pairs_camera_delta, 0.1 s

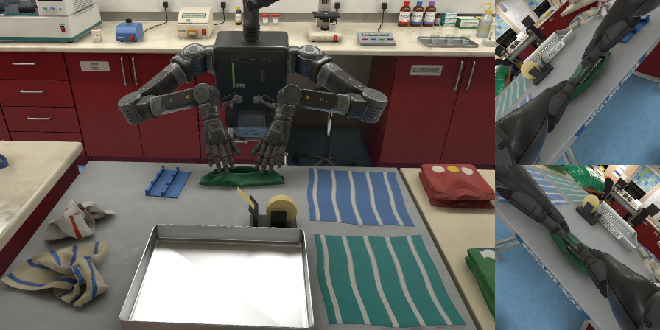R -80 -19 1408, 7 85 52, 26 49 -83, 28, tips 56 104 74, 26 140 101, 4 153 102, -18 145 97, -40 123 85. L 74 -16 1410, -6 85 53, 36 -47 80, 30, tips 56 -104 74, 27 -144 97, 4 -153 102, -18 -144 98, -40 -123 85. Base. Camera 1520, 0 -86 -51

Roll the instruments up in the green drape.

R: position x=+0 y=+3 z=+1 grip=+1 thumb thumb_x=-1 thumb_y=+0 thumb_z=+0 index index_x=+0 index_y=+3 index_z=-4 middle middle_x=+0 middle_y=+0 middle_z=+0 ring ring_x=+0 ring_y=+0 ring_z=+0 little little_x=+0 little_y=-1 little_z=+1 | L: position x=+0 y=+3 z=+2 rotation rx=+0.1 ry=-0.4 rz=-0.2 grip=-1 thumb thumb_x=+0 thumb_y=+0 thumb_z=+0 index index_x=+1 index_y=+0 index_z=+0 middle middle_x=+0 middle_y=+0 middle_z=+0 ring ring_x=+0 ring_y=+0 ring_z=+0 | base forward=+0 left=+0 turn_left=+0.0
